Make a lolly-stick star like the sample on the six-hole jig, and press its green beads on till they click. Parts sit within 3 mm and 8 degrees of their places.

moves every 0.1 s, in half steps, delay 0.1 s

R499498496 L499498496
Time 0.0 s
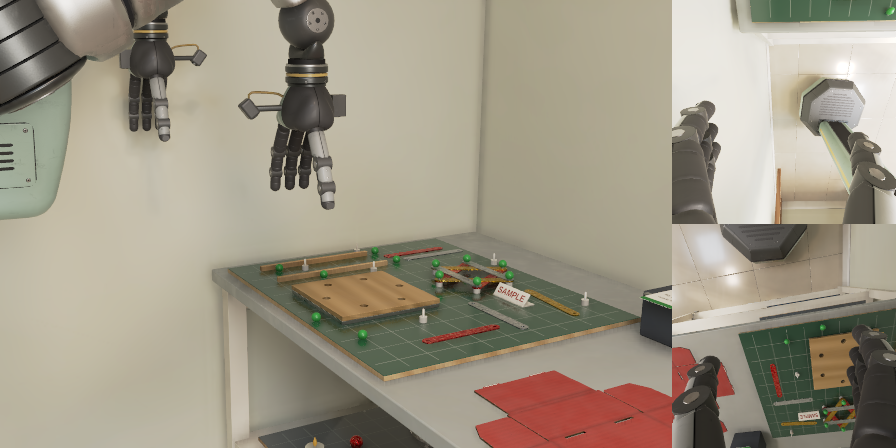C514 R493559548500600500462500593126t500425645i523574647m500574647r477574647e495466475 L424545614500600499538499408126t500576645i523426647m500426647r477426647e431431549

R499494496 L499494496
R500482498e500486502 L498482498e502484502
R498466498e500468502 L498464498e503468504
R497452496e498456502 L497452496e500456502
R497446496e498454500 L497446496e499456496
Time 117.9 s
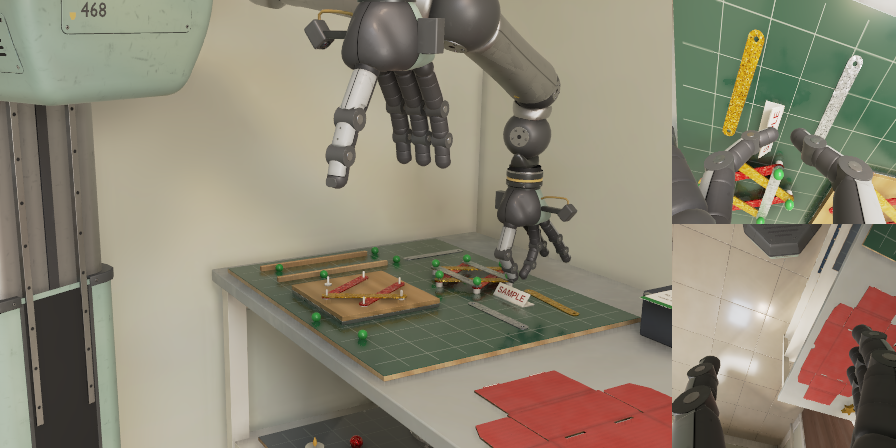C514 R512533449500600500561500579126t500425645i523574647m500574647r477574647e447438420 L582604593499600500421499439011t500516645i523398629m500487646r477398629e543498541

L571512500500536498500
L551516498500532498500
R496498499 L530516498500524498500
L512508498500512498500
L500500500500504498500
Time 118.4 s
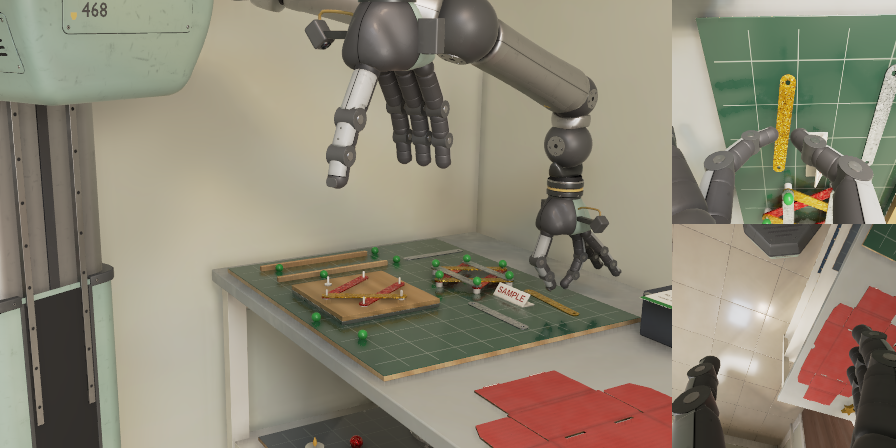C514 R512533449500600500561500579126t500425645i523574647m500574647r477574647e447438420 L598608594499600500407499463011t500516645i523398629m500487646r477398629e545503554

hold
hold
L498508500
L498520500
L498528500
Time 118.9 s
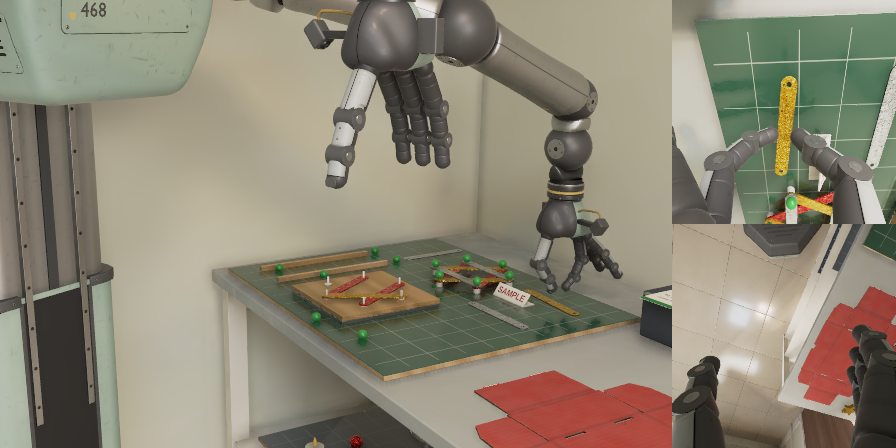C514 R512533449500600500561500579126t500425645i523574647m500574647r477574647e447438420 L598610594500600500407500463011t500516645i523398629m500487646r477398629e545503555

L496526501t500499500m500501500
L496518499t500496500m500504500
L496508499
Lt500496500m500504500
Lt500496500m500505500
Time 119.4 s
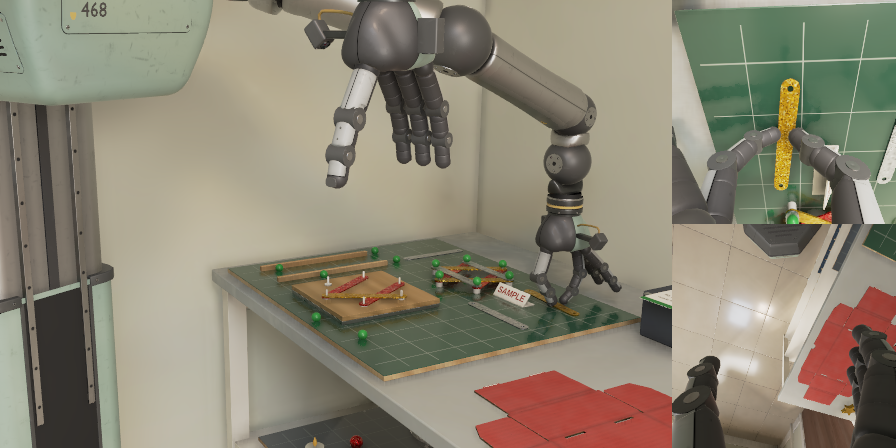C514 R512533449500600500561500579126t500425645i523574647m500574647r477574647e447438420 L598615594500600500407500463006t500513645i523398629m500490646r477398629e544507559

Lt500496500
L498500500500502500500t500496500m500505500
Lt500496500
Lt500499500m500503499
Lt500497498i500504503m500505497r500501502
L496500499i500506505r500503503
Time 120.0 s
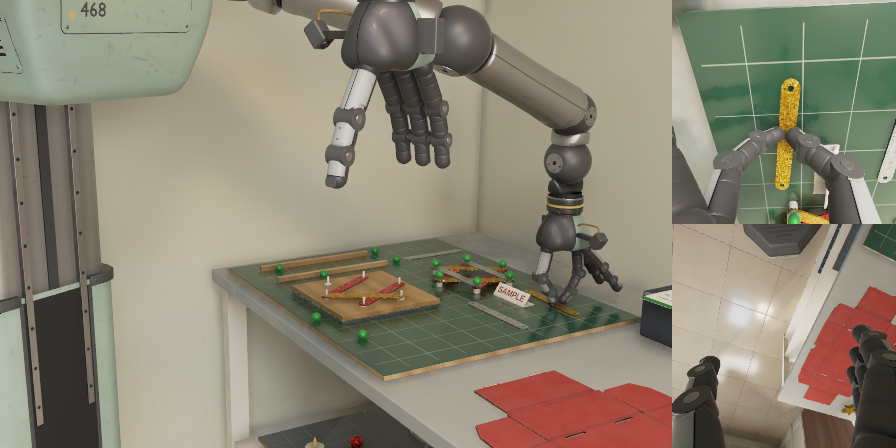C514 R512533449500600500561500579126t500425645i523574647m500574647r477574647e447438420 L598615594500600500407500464000t500511645i523398629m500493647r477398629e544507559

L496496499i500506505r500504504
L496488499i500505504m500505498r500506505
L496478499t500497499i500505504r500506505
L496476499i500505504r500505504
L496482499r500504503
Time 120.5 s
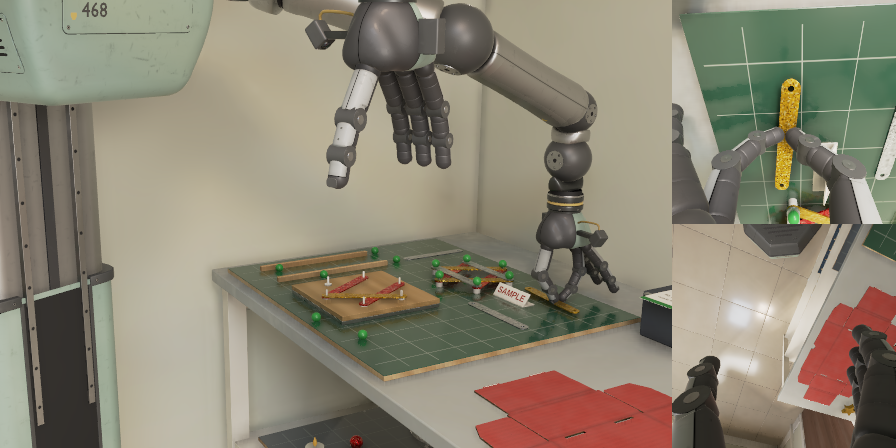C514 R512533449500600500561500579126t500425645i523574647m500574647r477574647e447438420 L598613594500600500407500464001t500511645i523405635m500493646r477403634e544506557

hold
hold
Lr500502501
L494496501500498500500
L484484503500490500500
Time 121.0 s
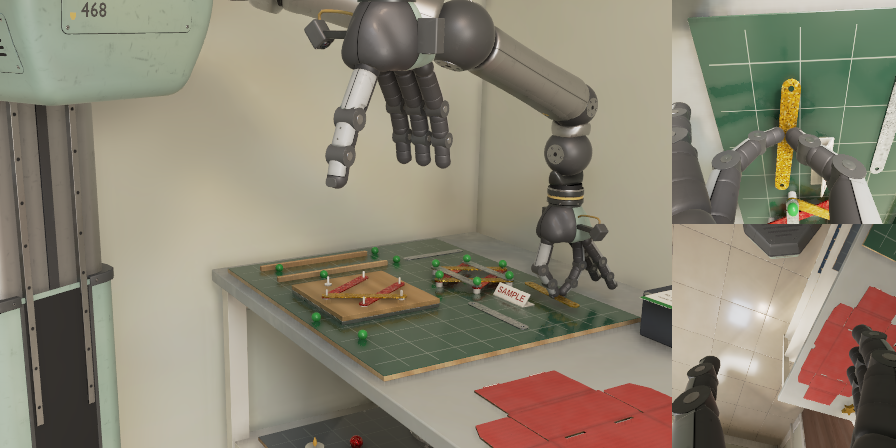C514 R512533449500600500561500579126t500425645i523574647m500574647r477574647e447438420 L598611594500600500407500464001t500511645i523409638m500493646r477407637e544505557

L470470504500480500500
L445456511500470500500e501468455
L424452516500466500500e497464445
L406464519500464500500e494476452
L401482523500462500500e490490459
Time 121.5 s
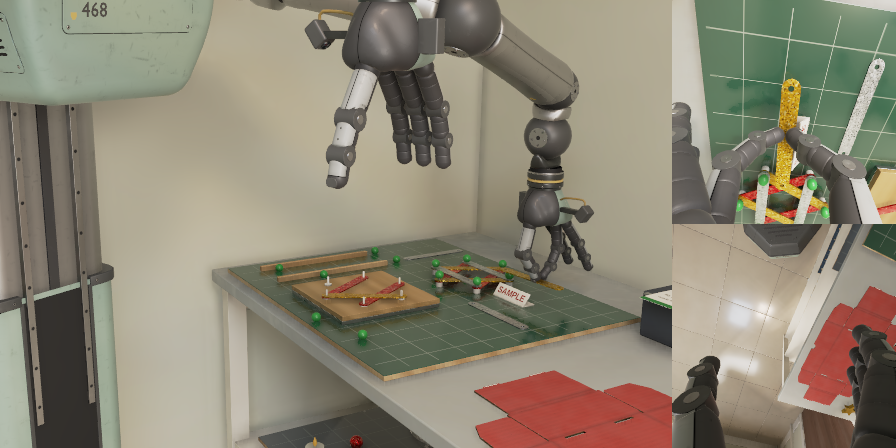C514 R512533449500600500561500579126t500425645i523574647m500574647r477574647e446438420 L587604596500600500416500446001t500511645i523409638m500493646r477408637e544499547

L399494525500464502500e493498475
L397498525500464502500
L399498525500462500500
L399498523500462500500
L399498523500464502500
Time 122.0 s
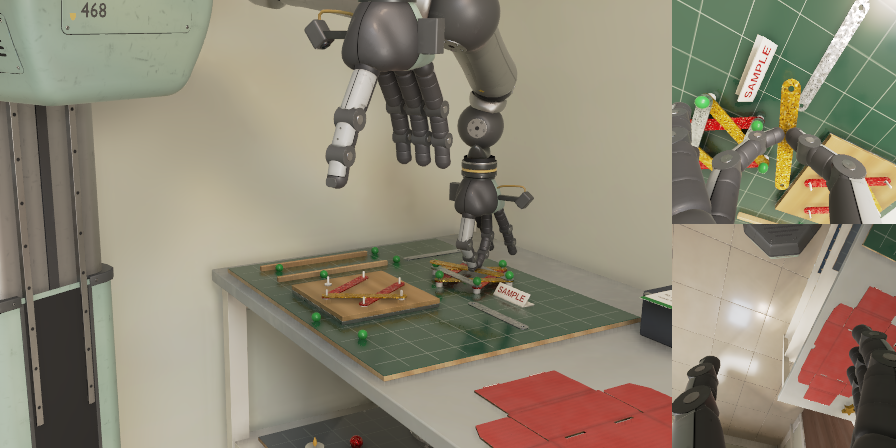C514 R512533449500600500561500579126t500425645i523574647m500574647r477574647e447438420 L558601603500600500443500418001t500511645i523409638m500493646r477408637e542498539

L399498523500464502500
L397500523500462500500e504506518
L399500525500464500500
L405508524500464500500
L414516520500464502500
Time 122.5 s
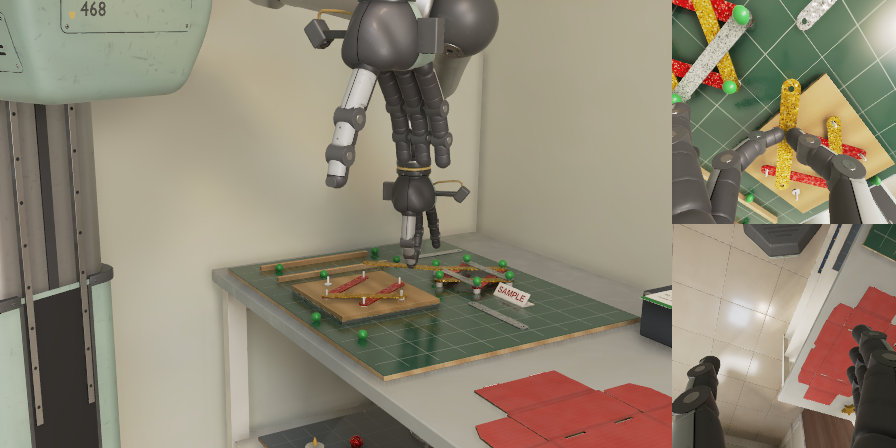C514 R512533449500600500561500579126t500425645i523574647m500574647r477574647e447438420 L533602609500600500471500404000t500511645i523409638m500493646r477408637e543500543

L435518513500468502500
L461516508500476500500
L480510504500486500500
hold
hold
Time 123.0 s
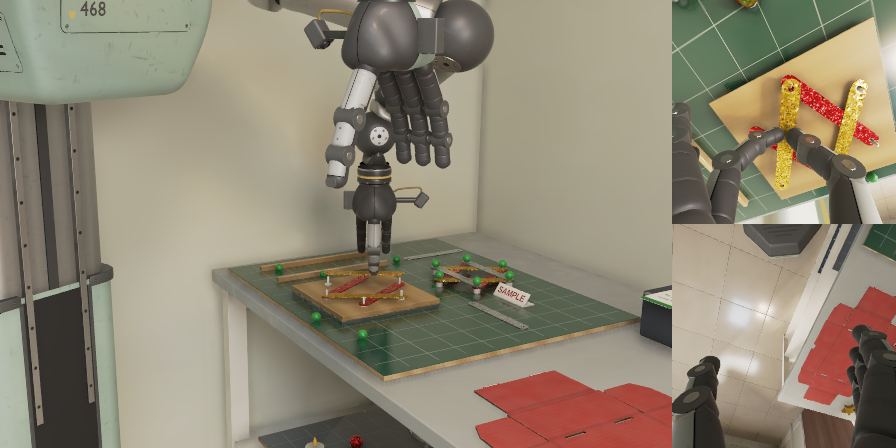C514 R512533449500600500561500579126t500425645i523574647m500574647r477574647e447438420 L519606612500600500495500400000t500511645i523409638m500493646r477408637e543505550

hold
L498500500
hold
L498504500
L498508500
L496512499
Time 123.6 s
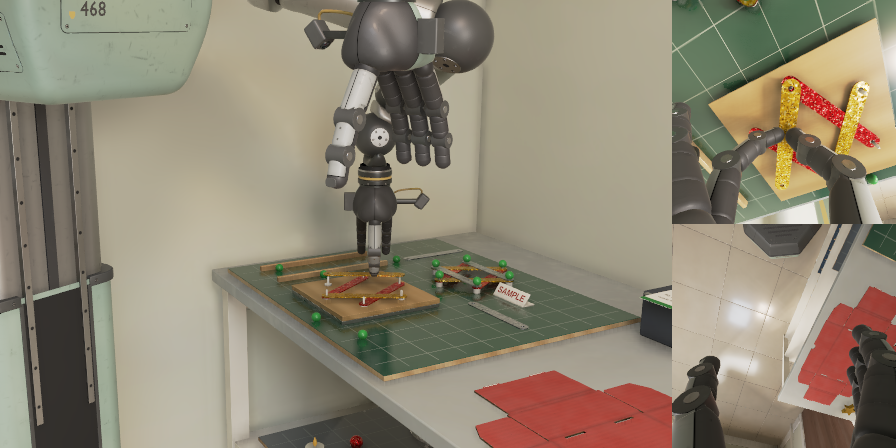C514 R512533449500600500561500579126t500425645i523574647m500574647r477574647e447438420 L519607612500600500496500400000t500511645i523409638m500493646r477408637e543506550

L496514499
hold
hold
L498498500
hold
Lt500497499i500499499r500501501
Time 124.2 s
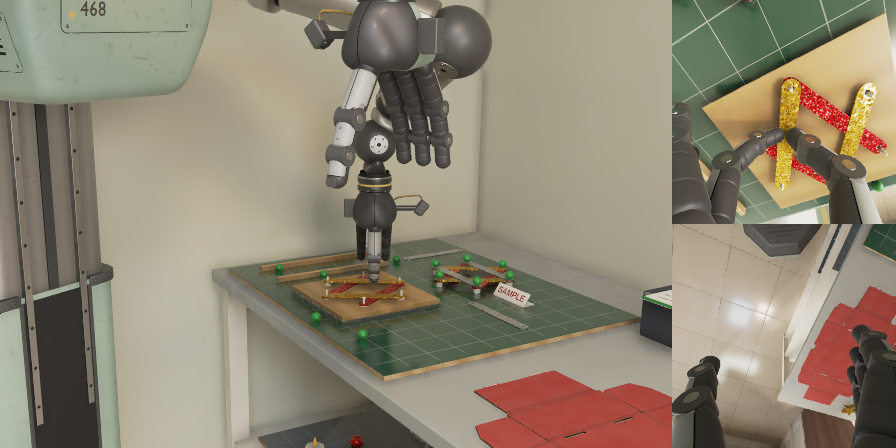C514 R512533449500600500561500579126t500425645i523574647m500574647r477574647e447438420 L519610612500600500496500400000t500511645i523409638m500493646r477408637e542507550

L498500498t500499499i500497497m500502499r500498499
Lt500502500i500492494m500497500r500493495
L498500500t500504500i500490492m500494500r500490492
Lt500505500i500491493m500493500r500491493
hold
Lt500502500
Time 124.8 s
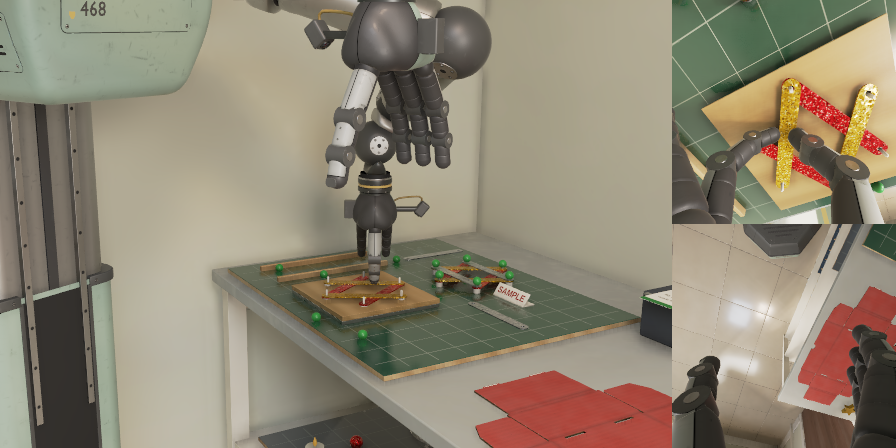C514 R512533449500600500561500579126t500425645i523574647m500574647r477574647e447438420 L519610612500600500495500400009t500514645i523398630m500488646r477399630e542508550

hold
L498494500
L502484510500494500500
L511476524500490500500
L524472548500484500500
L535476568500482498500
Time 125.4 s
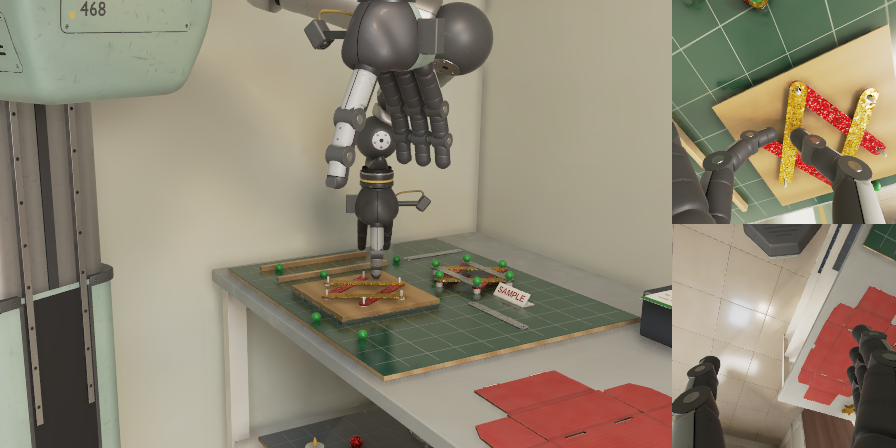C514 R512533449500600500561500579126t500425645i523574647m500574647r477574647e447438420 L521607614499600500499500400012t500515645i523397629m500486646r477397629e543506552

L544484583500482498500
L547492590500480500500
L548496592500480500500
L548498592500482500500e500488588
L549498590500482498500
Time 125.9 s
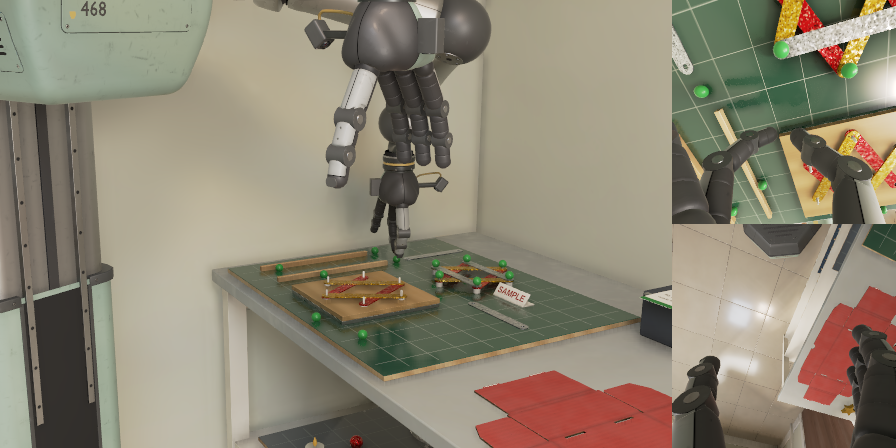C514 R512533449500600500561500579126t500425645i523574647m500574647r477574647e447438420 L533604636499600500517500402012t500515645i523397629m500486646r477397629e546503572

L549498588502480498500
L547496590502480500500
L547498590500480500500
L544506587500482498500
L542516577502482498500
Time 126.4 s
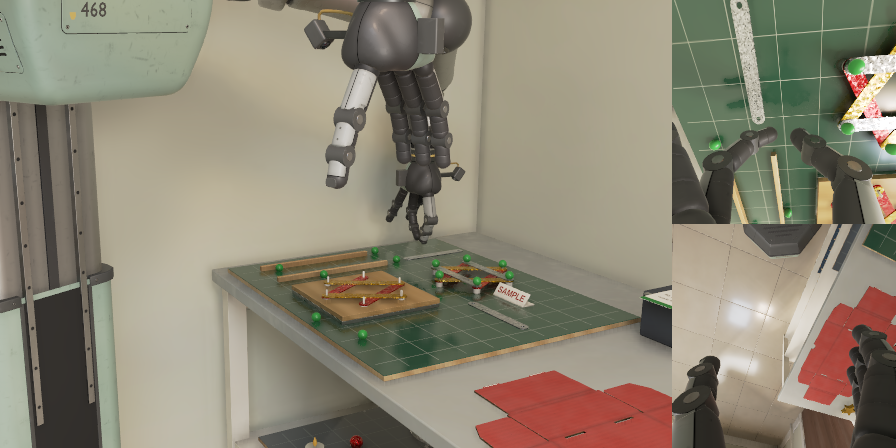C514 R512533449500600500561500579126t500425645i523574647m500574647r477574647e447438420 L548605664499600499537500407012t500515645i523397629m500486646r477397629e539500602

L530516555502484498500
L519512533502488498500
L509506514
hold
L497498496500500500500
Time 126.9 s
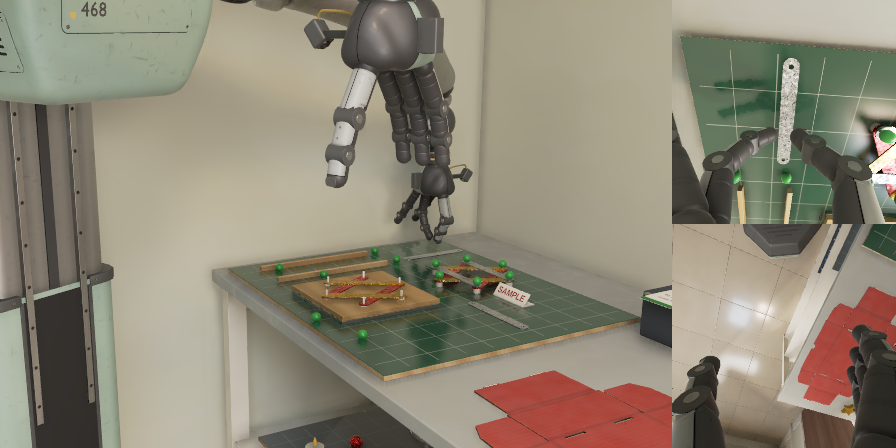C514 R512533449500600500561500579126t500425645i523574647m500574647r477574647e446438420 L554609675500600500546500411012t500515645i523397629m500486646r477397629e533501613

hold
hold
L498510498
L498520498500498498500
L496526499e485528505
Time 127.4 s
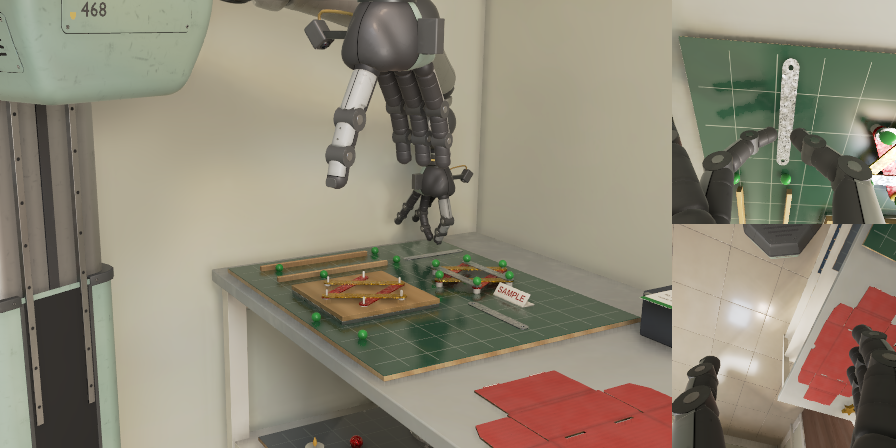C514 R512533449500600500561500579126t500425645i523574647m500574647r477574647e447438420 L554610674499600500546500411012t500515645i523397629m500486646r477397629e532503614

L496526499t500499500m500501500e483534506
L497520496t500496500m500504500e486526503
L497510496e492516502
Lt500496500m500504500
Lt500496500m500504500
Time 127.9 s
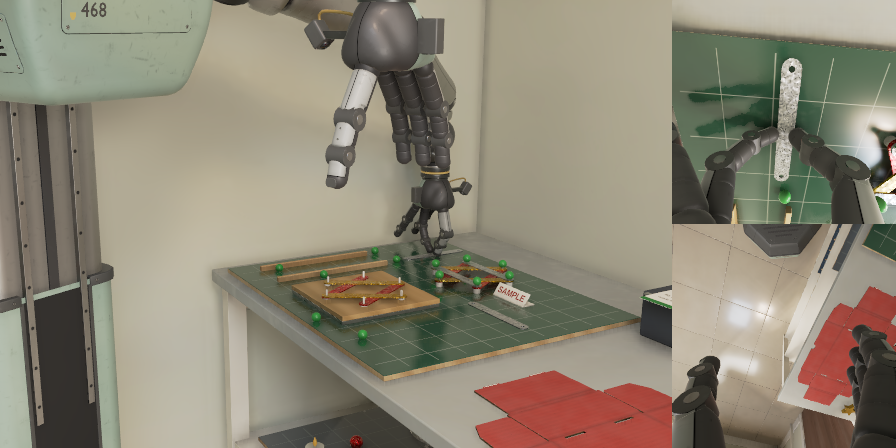C514 R512533449500600500561500579126t500425645i523574647m500574647r477574647e447438420 L554616674500600500547500412006t500513645i523397629m500489646r477397629e529508615

Lt500496500m500504500
Lt500496500m500505500
Lt500495500m500504500
Lt500495500m500504500
Lt500498499i500501501m500503499
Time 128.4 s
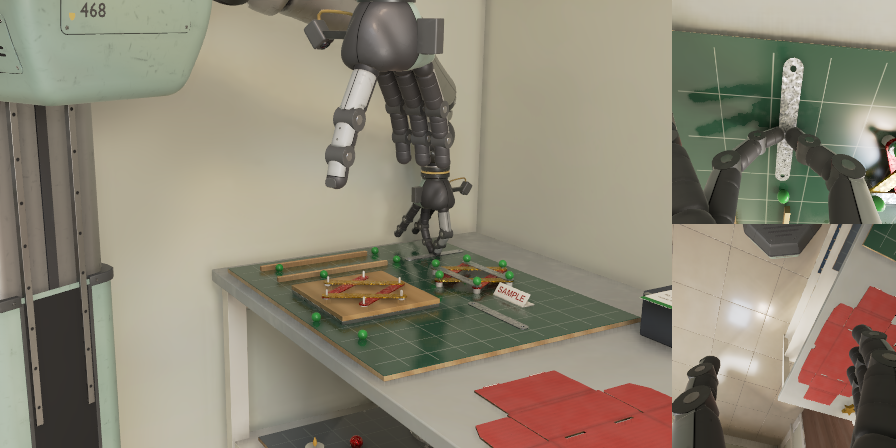C514 R512533449500600500561500579126t500425645i523574647m500574647r477574647e447438420 L554615674500600500547499412000t500511645i523397629m500493647r477397629e529508615

Lt500497498i500503503m500505498r500503502
L494496501i500505504r500504504
L496490501i500505504r500505504
L496482499i500504503r500506505e506500491
L496476499i500505504e506502489
L495482497i500505504r500504503
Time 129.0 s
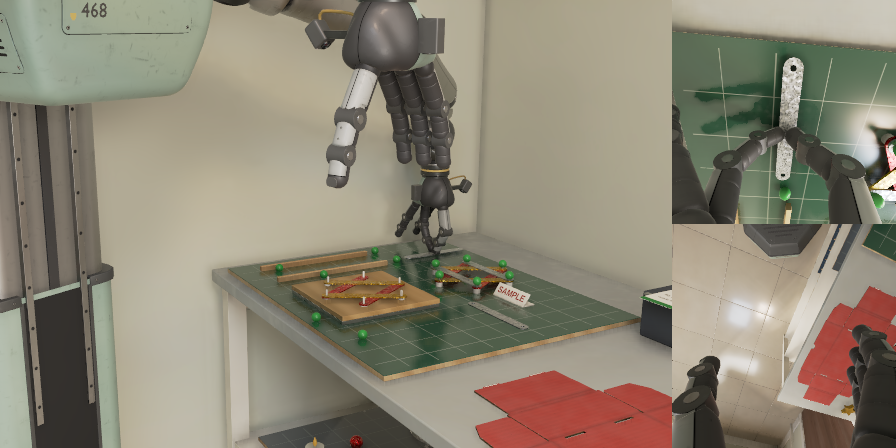C514 R512533449500600500561500579126t500425645i523574647m500574647r477574647e447438420 L554614675500600500547500412000t500511645i523403633m500493647r477403634e530508614

hold
L498496498
Lr500502501
L498496498500498500500
L494486491500490500500
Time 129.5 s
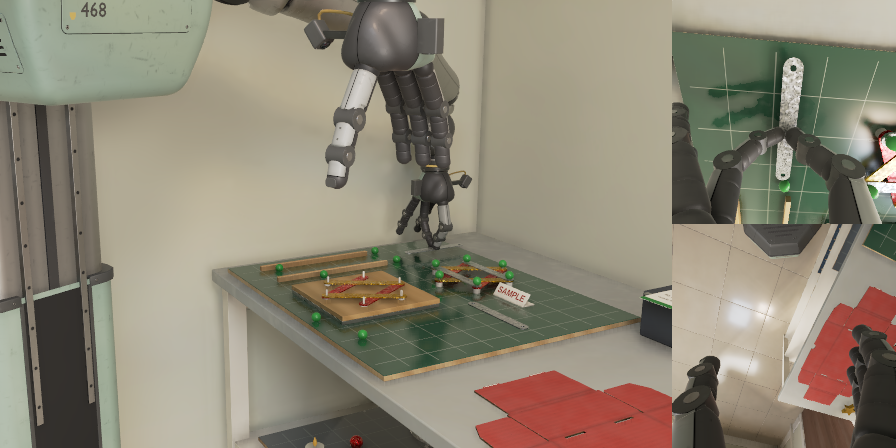C514 R512533449500600500561500579126t500425645i523574647m500574647r477574647e447438420 L554612674500600500547500412000t500511645i523407637m500493647r477407637e531507613

L488472482500480500500
L481458465500470500500
L475452450500464500500
L471464441500462500500
L467482437500462500500
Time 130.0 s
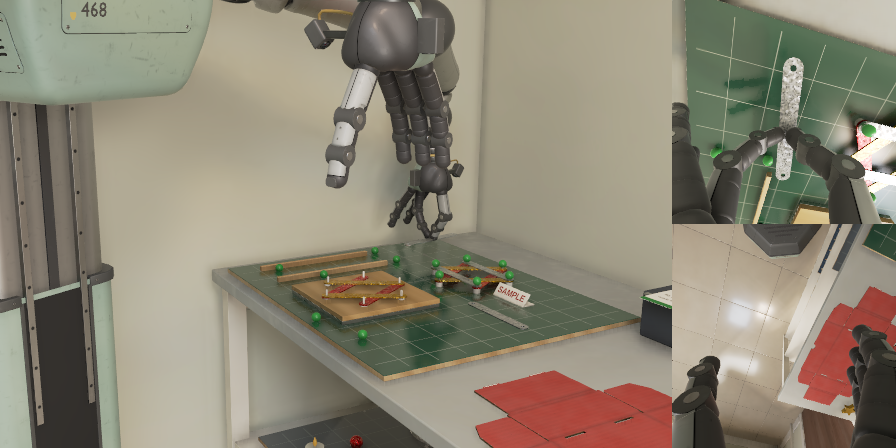C514 R512533449500600500561500579126t500425645i523574647m500574647r477574647e447438420 L551604667500600500565500424000t500511645i523407637m500493647r477408638e539503602

L464492436500462500500
L467498437498462500500
L469498437498462500500
L468498435500462500500
L466498435500460502500
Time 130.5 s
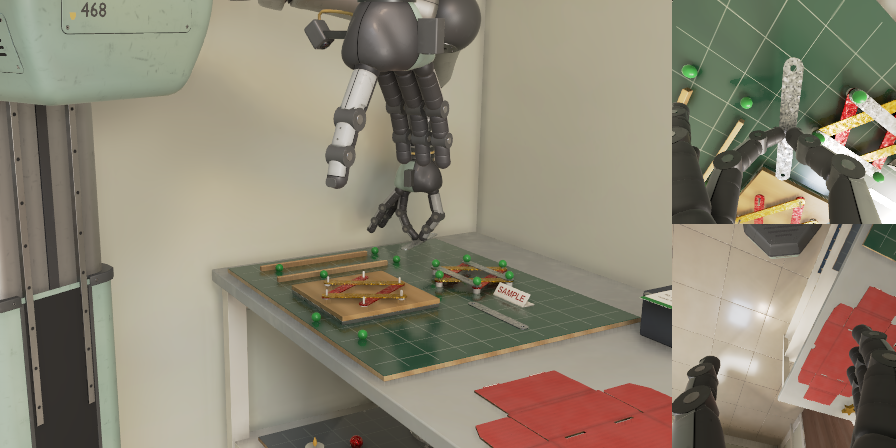C514 R512533449500600500561500579126t500425645i523574647m500574647r477574647e447438420 L542602650500600500588500452000t500511645i523407637m500493647r477408638e545499584

L466498435498460502500
L469498437498462500500
L467498437500462500500
L466500435500462500500
L468498435500462500500
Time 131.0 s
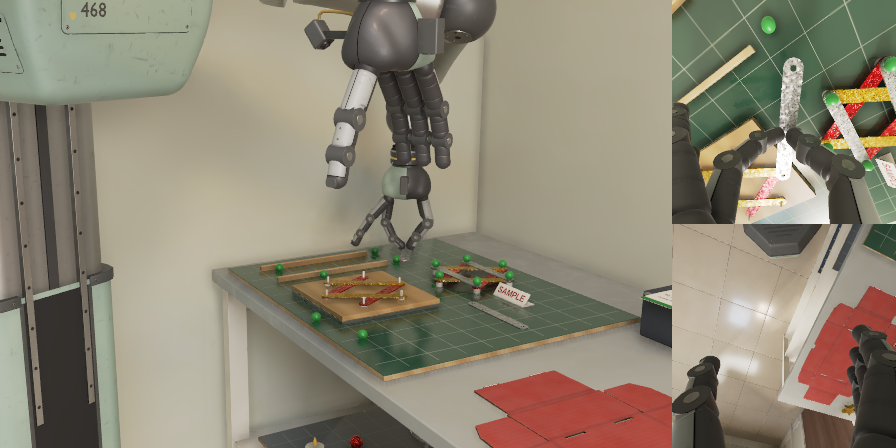C514 R512533449500600500561500579126t500425645i523574647m500574647r477574647e447438420 L534602633500600500599500487000t500511645i523408637m500493647r477408638e548495570

L467498437500462500500
L466498435498462500500
L467498437498462500500
L469500437500460500500
L473508448500462500500
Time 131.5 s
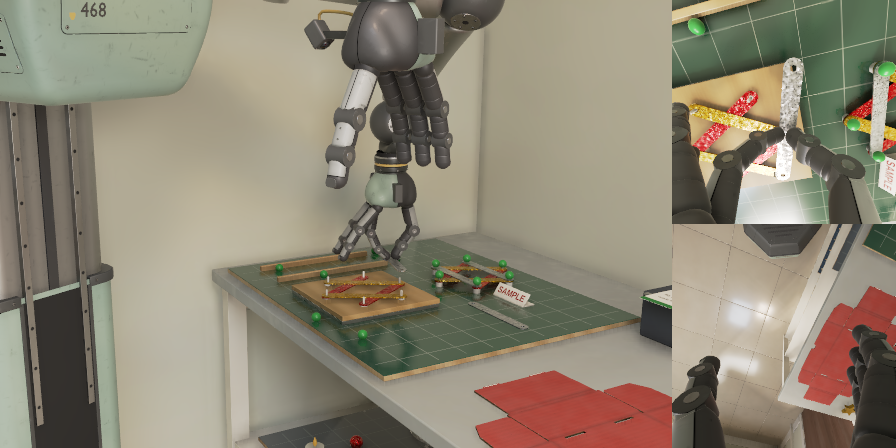C514 R512533449500600500561500579126t500425645i523574647m500574647r477574647e447438420 L526602615500600500597500523000t500511645i523408637m500493647r477408638e548491558

L479516459500466500500
L487518476500476500500
L492516489500488500500
L495510497500496500500
hold
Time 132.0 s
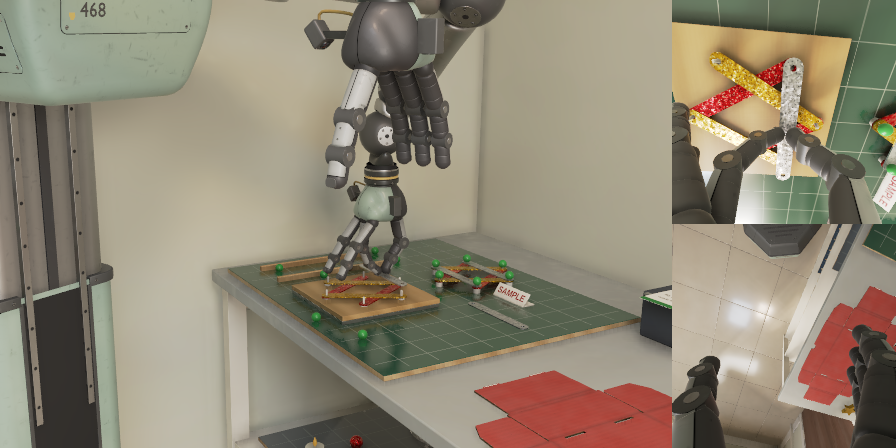C514 R512533449500600500561500579126t500425645i523574647m500574647r477574647e447438420 L521606606500600500588500547000t500511645i523408637m500493647r477408638e547491552

hold
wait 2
L498500498
L498504498
L498508500
L498510500
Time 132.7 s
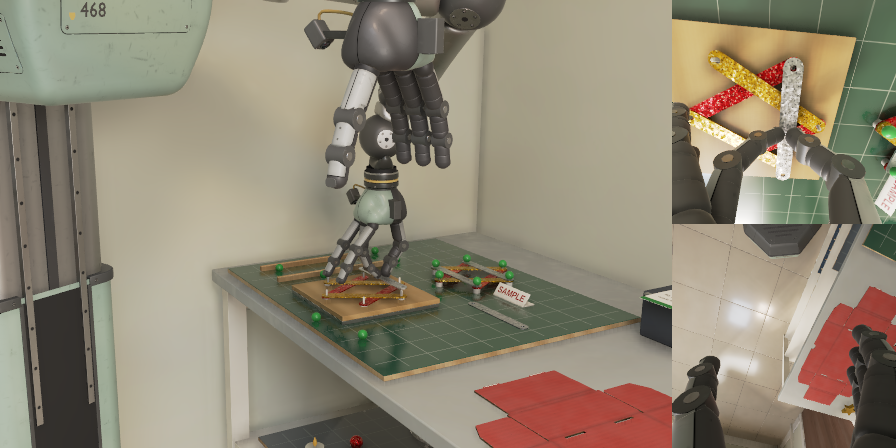C514 R512533449500600500561500579126t500425645i523574647m500574647r477574647e447438420 L521607606500600500588500547000t500511645i523408637m500493647r477408638e547491552

L496510501
L496506501
hold
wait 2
L498500498t500497499i500499499m500503498
L498502498t500500499i500495496m500499499r500495497
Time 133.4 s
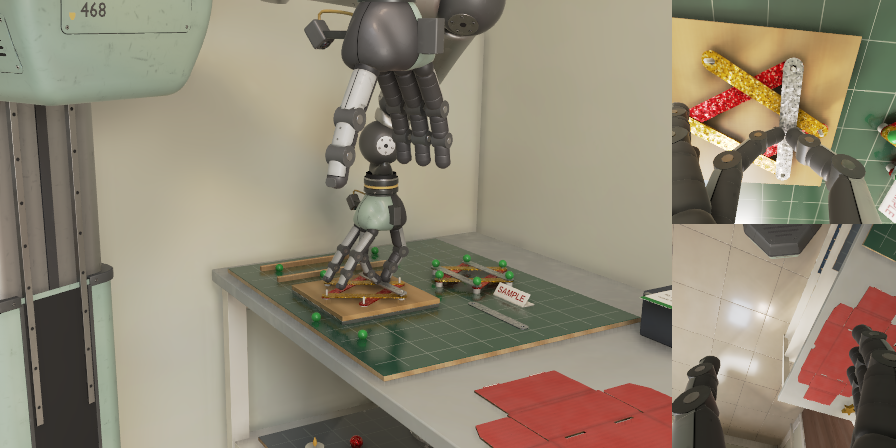C514 R512533449500600500561500579126t500425645i523574647m500574647r477574647e447438420 L521609606500600500588500547000t500511645i523408637m500493647r477408638e547493552

Lt500504500i500491493m500495500r500491493
Lt500505500i500491492m500493500r500490492
Lr500495495
Lr500497498
Lr500497498
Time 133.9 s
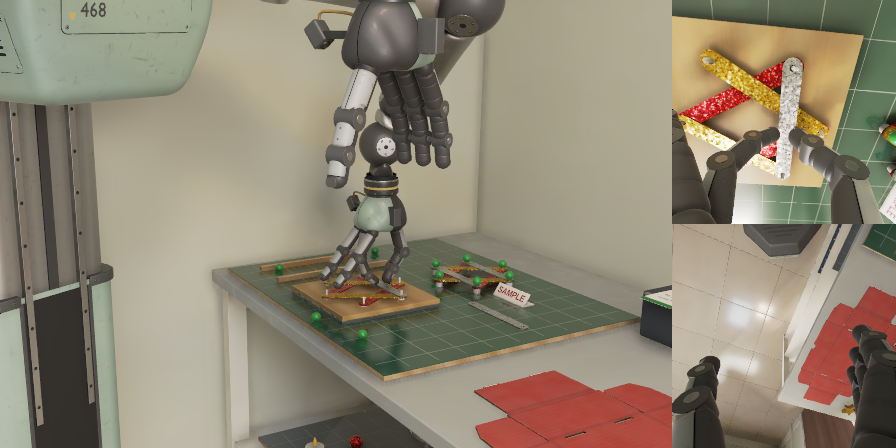C514 R512533449500600500561500579126t500425645i523574647m500574647r477574647e447438420 L522610606500600500588500547009t500514645i523400631m500487646r477402633e547493552

L498494500i500498498r500496496
L509486496
L524478487i500498498r500497497
L546478476i500495496r500498498
L568482465
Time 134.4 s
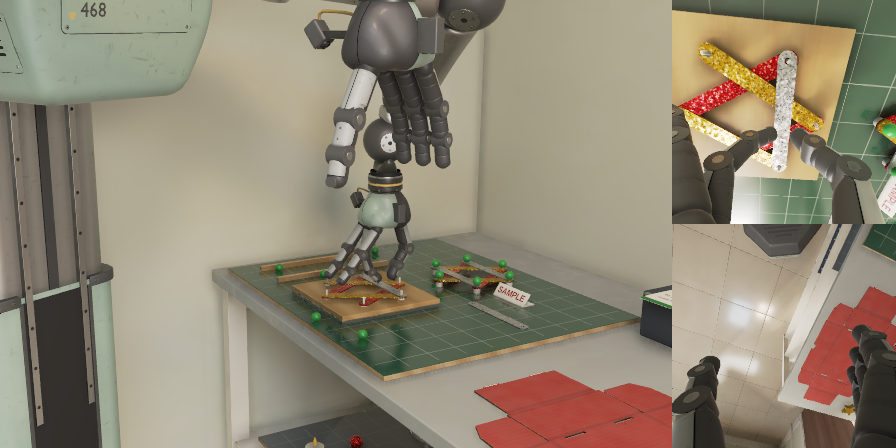C514 R512533449500600500561500579126t500425645i523574647m500574647r477574647e447438420 L525607604500600500588500547012t500516645i523403634m500486647r477401632e547489548

L585488458
L593494454
L591498455i500498498r500497498e492474471
L595498454e494478479
L587504457r500496496e491502475
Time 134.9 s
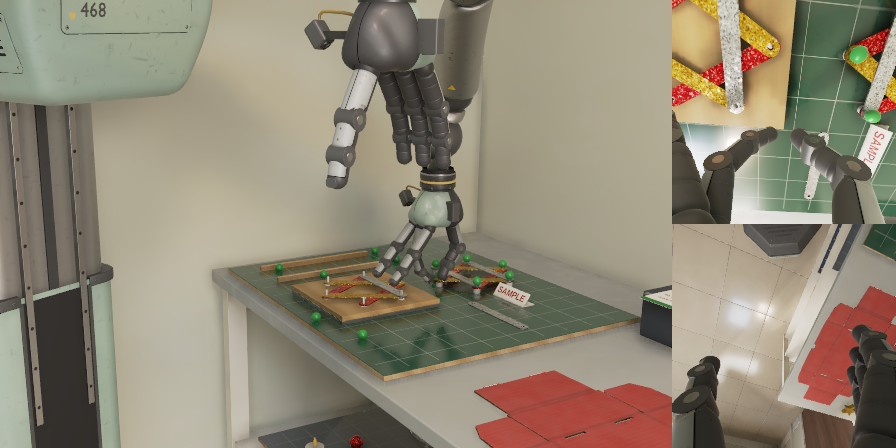C514 R512533449500600500561500579126t500425645i523574647m500574647r477574647e447438420 L547605594500600500588500547012t500516645i523399630m500486647r477402633e545482540

L576510464500502498500i500498498r500497497e489526476
L555514470i500497497e493526487
L533514481e494524491
L513508493e497518495
L502500498e500506500
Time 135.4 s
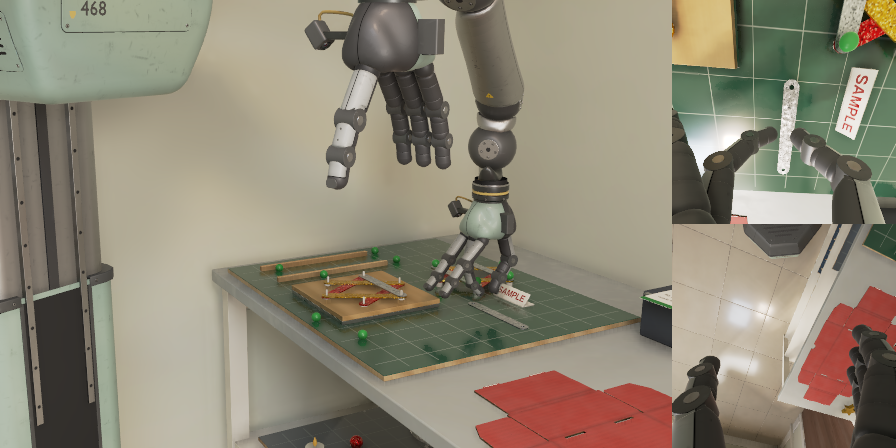C514 R512533449500600500561500579126t500425645i523574647m500574647r477574647e447438420 L565608585500600500588500547012t500516645i523399631m500486647r477398629e543486535

Le500502500
hold
hold
L498508498e498518498
L498520498e496534499
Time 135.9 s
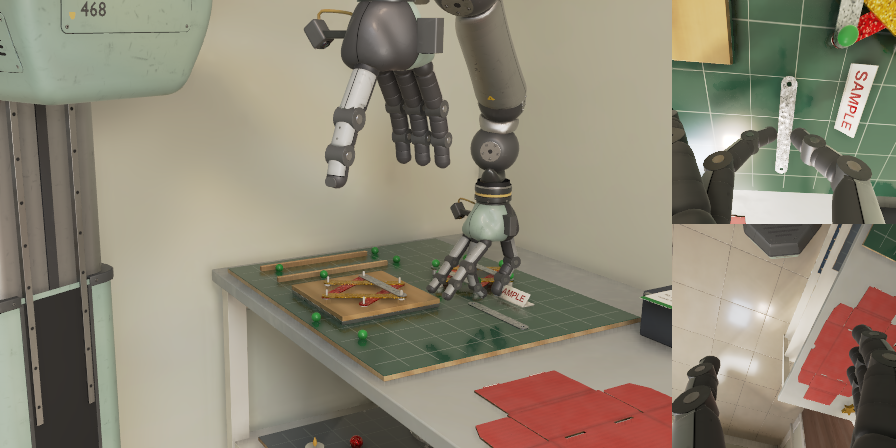C514 R512533449500600500561500579126t500425645i523574647m500574647r477574647e447438420 L566608585500600500588500547012t500516645i523399631m500486647r477398629e543486535

L498526498e493540497
L498526498t500498500i500498498m500502500e494536499
L498518498500500500500t500495500m500505500
L496510501
Lt500495500m500505500
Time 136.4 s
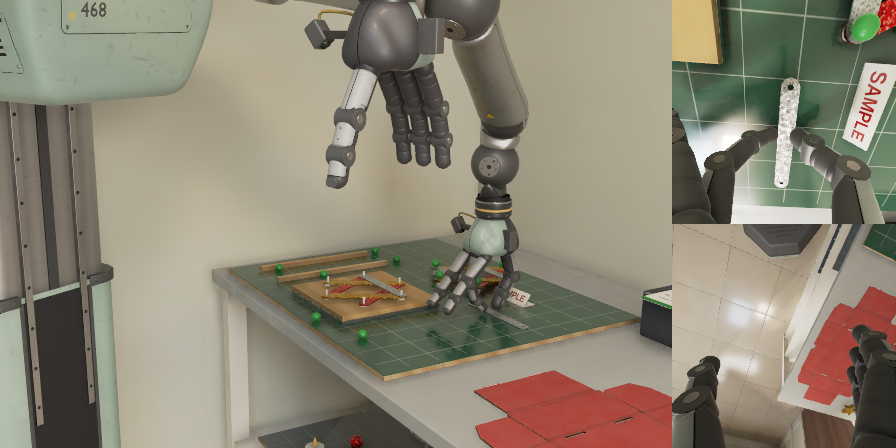C514 R512533449500600500561500579126t500425645i523574647m500574647r477574647e447438420 L566615585500600500588500547007t500513645i523400631m500488647r477398629e541494535

Lt500495500m500505500
Lt500494500m500505500
L496500499t500498499m500502499
Lt500496498i500499499m500506497r500502502
Li500501501r500505504
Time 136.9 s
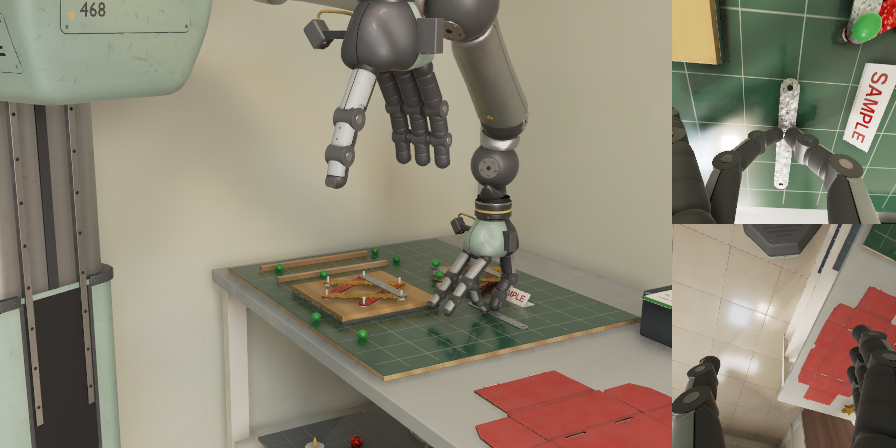C514 R512533449500600500561500579126t500425645i523574647m500574647r477574647e447438420 L566615585500600500588500547000t500510646i523400632m500492647r477398629e541494534

Li500502502m500506498r500506505
Li500502502r500506505
L496494499r500506504
L496488499i500502501r500506504
L498480500
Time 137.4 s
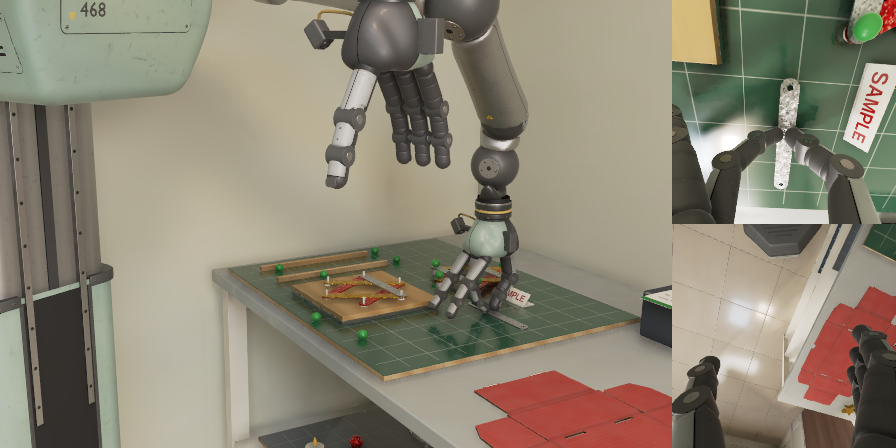C514 R512533449500600500561500579126t500425645i523574647m500574647r477574647e447438420 L566615585500600500588500547000t500510645i523403634m500492647r477405635e541494534

L498476500
hold
hold
L498496498
hold
